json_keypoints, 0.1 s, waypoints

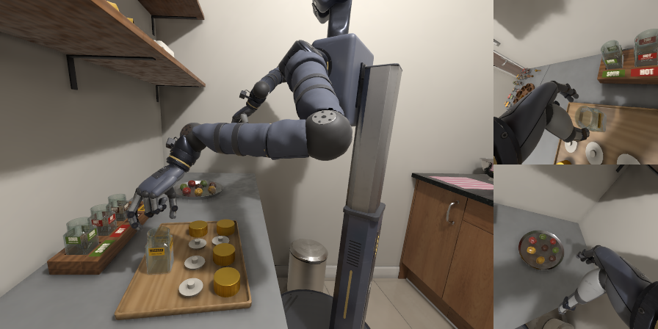R 434 72 305, 0 0 -100, 100 0 0, 96, tips 15 -12 123, 21 106 124, 4 106 125, -13 107 122, -28 104 102. L 232 615 142, 0 -1 -100, -14 -99 0, 67, tips 15 -6 124, 24 -88 126, 7 -88 125, -10 -41 66, -22 -39 60. Base. Camera -249 866 395, 61 -76 -22, -78 -63 2
{"right": {"points": [433.8, 71.8, 425.3, 375.8, 71.9, 305.3, 491.8, 71.9, 305.4], "thumb": [14.9, -12.0, 123.1], "index": [21.1, 105.6, 124.2], "middle": [3.9, 106.3, 125.3], "ring": [-12.5, 106.7, 121.6], "little": [-28.1, 104.4, 102.2]}, "left": {"points": [231.7, 615.7, 262.1, 226.1, 571.9, 142.3, 238.4, 658.1, 141.9], "thumb": [15.2, -5.7, 124.4], "index": [23.9, -88.0, 125.5], "middle": [6.6, -87.8, 125.3], "ring": [-9.9, -40.5, 66.4], "little": [-21.5, -38.7, 59.7]}, "base": [0.0, 0.0, 0.000]}

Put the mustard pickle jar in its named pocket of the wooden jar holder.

{"right": {"points": [434.0, 71.3, 424.5, 376.0, 71.4, 304.5, 492.0, 71.4, 304.5]}, "left": {"points": [228.1, 617.1, 256.1, 221.9, 573.6, 136.2, 234.4, 660.1, 136.0], "thumb": [14.9, -5.8, 124.4], "index": [23.9, -88.7, 125.4], "middle": [6.6, -87.9, 125.4], "ring": [-10.0, -40.6, 66.0], "little": [-21.1, -39.2, 59.3]}}
